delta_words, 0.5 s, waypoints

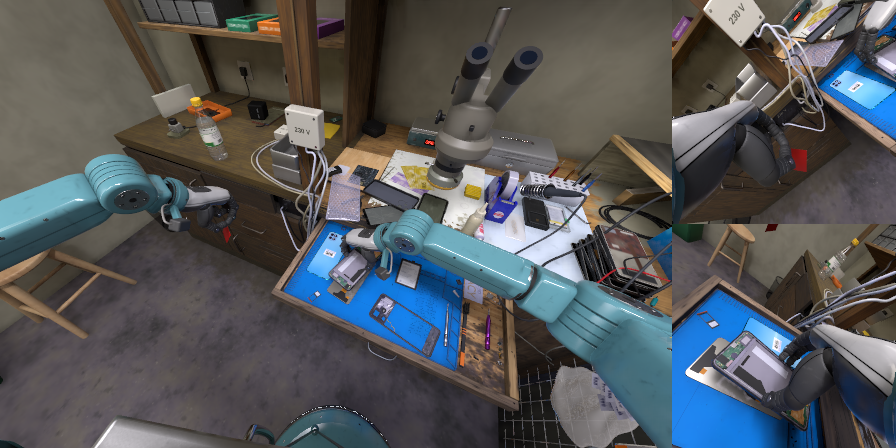R 58 530 336, -1 100 1, -73 -1 68, 57, tips 14 10 124, 21 80 125, 4 84 125. L -264 409 356, -1 100 0, -42 0 -91, 0, tips 17 -40 106, 19 -51 109, 7 -45 63. Base. Camera 585, 0 75 66, 100 0 0

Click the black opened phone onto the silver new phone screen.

R left 2 up 1 ccw 10 close 14t501519497i499489498m501494499 L right 0t503485494i506520476m500500500 B500500500
